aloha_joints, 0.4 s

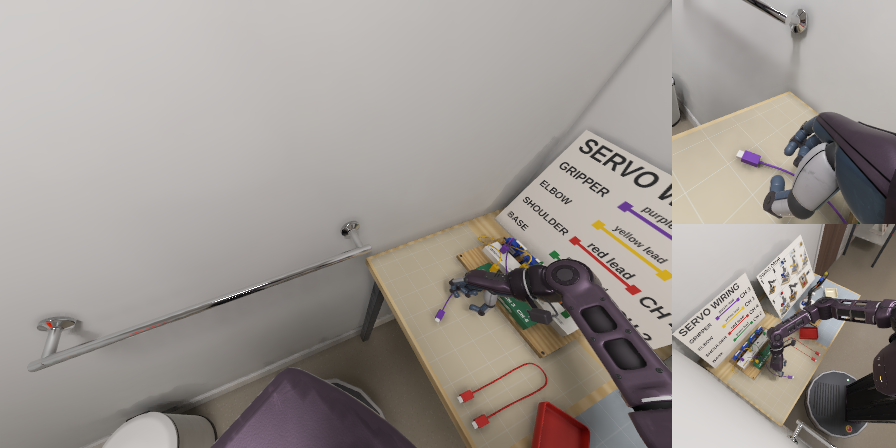R joints 56 27 -69 73 99 -71 -45, 464 -19 872, -32 3 -95, 9 100 0, 15, tips 14 20 91, 14 58 92, 5 37 63, -8 34 55, -18 33 50. Torso joints 714. Base. Camera 107 49 1430, 46 43 -78, 67 -74 0
[0.976, 0.464, -1.203, 1.281, 1.732, -1.234, -0.779, 0.19, 0.014, 0.020, 0.091, 0.014, 0.058, 0.092, 0.005, 0.037, 0.063, -0.008, 0.034, 0.055, -0.018, 0.033, 0.050, 0.714, 0.000, 0.000, 0.000]

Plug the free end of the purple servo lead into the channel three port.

[0.942, 0.424, -1.229, 1.270, 1.710, -1.231, -0.835, 0.15, 0.014, 0.021, 0.091, 0.014, 0.057, 0.092, 0.006, 0.037, 0.063, -0.008, 0.033, 0.055, -0.017, 0.033, 0.049, 0.714, 0.000, 0.000, 0.000]
